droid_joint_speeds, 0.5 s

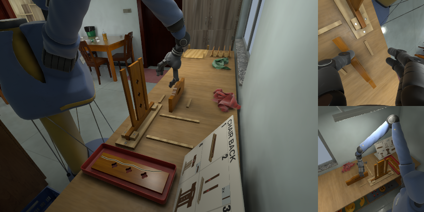R joints -28 141 11 118 -29 48 52, 603 -325 195, -22 37 -90, -21 89 41, 90, tips 0 -57 176, 15 55 178, -15 55 178. Torso joints 575. Base. Camera 229 -1143 587, 30 78 -55, 92 -40 -6

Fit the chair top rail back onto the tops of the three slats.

[-0.15, 0.12, 0.29, -0.04, -0.34, -0.31, -0.55, 0.41, 0.000, 0.000, 0.000, 0.000, 0.000, 0.000, 0.000, 0.000, 0.000, 0.002, 0.000, 0.000, 0.000]
